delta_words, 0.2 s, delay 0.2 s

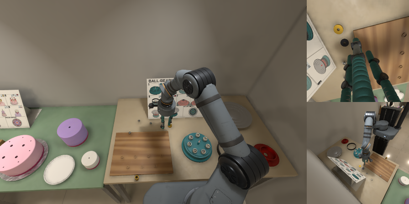R 74 774 528, 0 100 -1, 52 -1 -85, 40. Base. Camera 878, 0 73 68, 100 0 0

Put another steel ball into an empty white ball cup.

R left 72 down 14 away 55 tipaway 1 B500500500
